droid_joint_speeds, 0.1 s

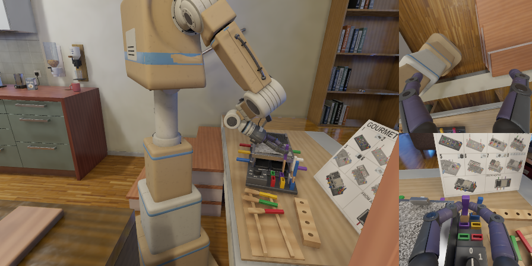R joints 34 27 -83 91 -63 -113 -91, 376 -323 169, 67 -59 -44, -66 -75 0, 7, tips 0 -12 145, 0 11 146. L joints 68 91 -124 136 -44 -37 -13, 105 416 179, 1 0 -100, 67 75 0, 126, tips 0 90 136, 0 -90 137. Torso joints 750. Base. Camera -264 -846 515, 42 84 -35, 90 -44 3

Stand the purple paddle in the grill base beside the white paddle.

[0.04, -0.03, -0.11, -0.09, -0.01, 0.05, 0.10, 1.00, 0.000, 0.000, 0.000, 0.000, 0.000, 0.000, 0.00, 0.00, 0.00, 0.00, 0.00, 0.00, 0.00, 0.00, 0.000, 0.000, 0.000, 0.000, 0.000, 0.000, 0.000, 0.000, 0.000, 0.00]
